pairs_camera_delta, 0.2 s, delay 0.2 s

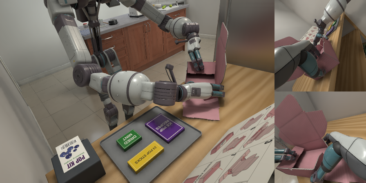R 291 -15 768, 37 -5 93, 93 9 -36, 119, tips 22 -22 146, 30 144 143, 5 142 148. L 340 -135 925, 35 93 8, 32 -20 92, 51, tips 22 -25 153, 30 -97 154, 5 -95 155. Base. Camera 1363, -14 -83 -54

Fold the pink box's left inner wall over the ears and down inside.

R: position x=+0 y=+1 z=+1 rotation rx=+0.5 ry=-0.6 rz=+0.3 thumb thumb_x=+0 thumb_y=+22 thumb_z=+6 index index_x=+0 index_y=-7 index_z=+3 middle middle_x=+1 middle_y=-15 middle_z=+3 | L: position x=+10 y=+4 z=+3 rotation rx=+11.7 ry=-0.8 rz=+0.0 grip=-11 thumb thumb_x=+0 thumb_y=-5 thumb_z=-1 index index_x=+0 index_y=+7 index_z=-1 middle middle_x=+0 middle_y=+4 middle_z=-1 | base forward=+0 left=+0 turn_left=+0.0
